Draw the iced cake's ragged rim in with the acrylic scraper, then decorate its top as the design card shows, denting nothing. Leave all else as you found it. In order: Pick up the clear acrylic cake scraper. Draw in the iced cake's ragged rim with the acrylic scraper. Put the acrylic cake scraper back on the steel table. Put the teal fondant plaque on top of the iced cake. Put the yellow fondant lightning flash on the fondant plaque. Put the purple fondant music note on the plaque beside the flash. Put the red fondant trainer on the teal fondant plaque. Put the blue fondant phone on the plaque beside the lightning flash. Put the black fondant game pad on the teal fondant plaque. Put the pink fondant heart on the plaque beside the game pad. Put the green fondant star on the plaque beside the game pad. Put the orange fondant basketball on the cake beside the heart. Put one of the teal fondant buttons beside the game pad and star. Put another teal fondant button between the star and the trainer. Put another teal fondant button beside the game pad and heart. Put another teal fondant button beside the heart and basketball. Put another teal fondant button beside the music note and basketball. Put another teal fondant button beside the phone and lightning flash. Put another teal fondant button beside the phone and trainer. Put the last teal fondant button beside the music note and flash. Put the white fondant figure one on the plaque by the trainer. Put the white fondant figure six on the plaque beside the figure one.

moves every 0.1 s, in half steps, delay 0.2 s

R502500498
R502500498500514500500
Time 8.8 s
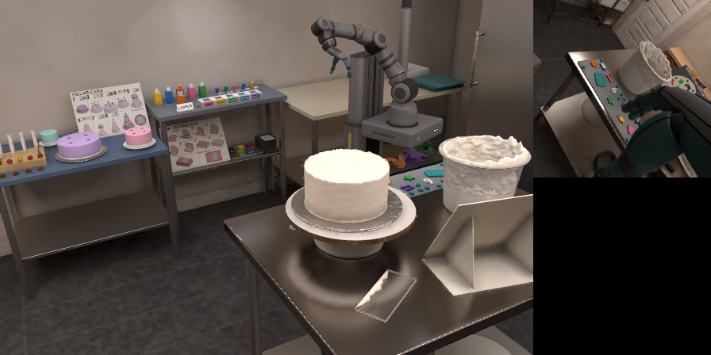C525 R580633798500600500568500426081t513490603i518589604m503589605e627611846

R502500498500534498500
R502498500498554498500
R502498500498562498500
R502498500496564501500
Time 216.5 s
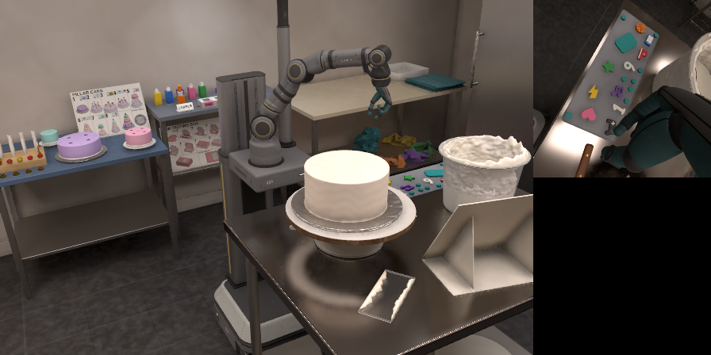C525 R598646691448585496585552510008t512525605i513553605m505536563e531612725

B515563497
B513556498
B511549498
B509540498
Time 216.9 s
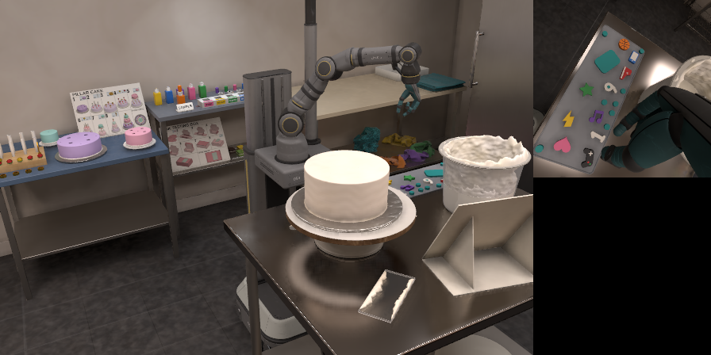C525 R624646696448585496585553509008t512525605i513553605m505536563e558612730

B507531498
B505520499
B503510500
hold
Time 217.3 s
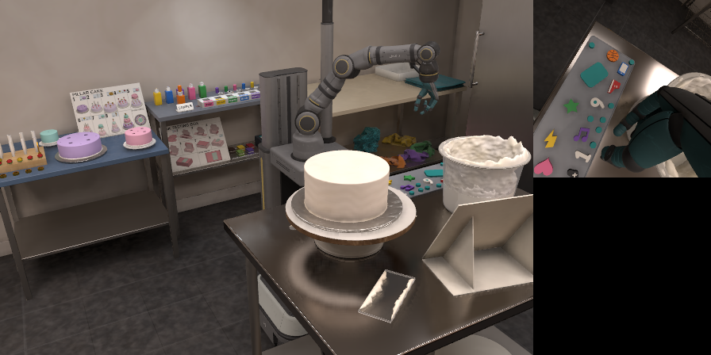C525 R639646698448585497585553509008t512525605i513553605m505536563e575612734

hold
hold
hold
hold
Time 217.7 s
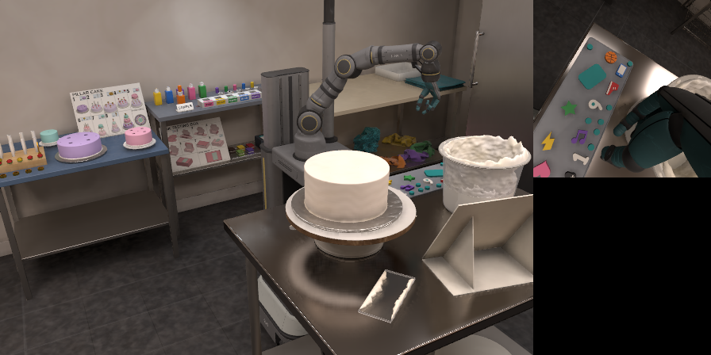C525 R640646698448585497585552509008t512525605i513553605m505536563e578612734

hold
R505518505499514496500t500498500i500502501
R514538511496530491500t500493500i500508501
R522558520495548485500t500487500i500513500
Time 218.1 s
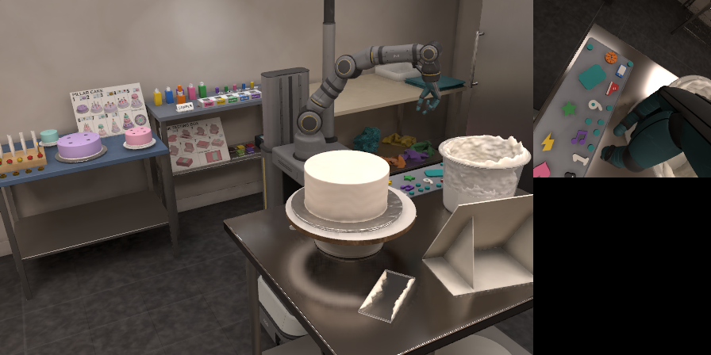C525 R640646698448585497585552509008t512525605i513553605m505536563e578612734

R525566524493558483500t500483500i500517500
R525572524490562482500t501482500i500518500
R525572524486564482500t500485500i500514500
R525572526484564483500
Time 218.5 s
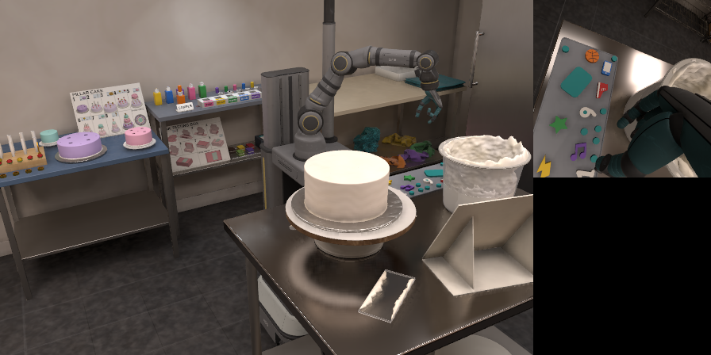C525 R645657702455589508587545482029t512511605i513569606m505536563e574609738

R525572526485564485500
R528572527483564487500
R527572525482564489500
R528572527480564492500e537524552
